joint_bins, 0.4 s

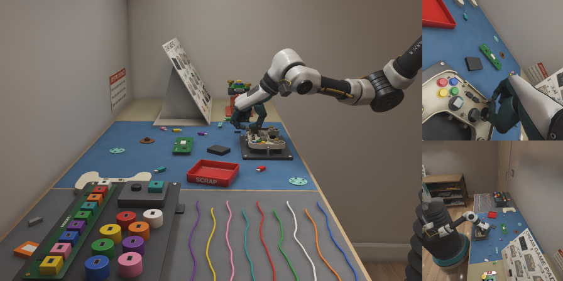R joints 5 38 105 10 -78 24, 450 -478 37, -9 -23 -97, 94 -35 0, 0, tips 17 35 106, 19 57 107, 7 44 70, -10 41 62, -21 40 56. Torso joints 337. Base. Camera 903 553 372, -30 -90 -31, -95 32 0

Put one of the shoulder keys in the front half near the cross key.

128 128 127 128 129 128 1 128 128 128 128 128 128 128 128 128 128 128 128 128 128 128 128 128 128 128
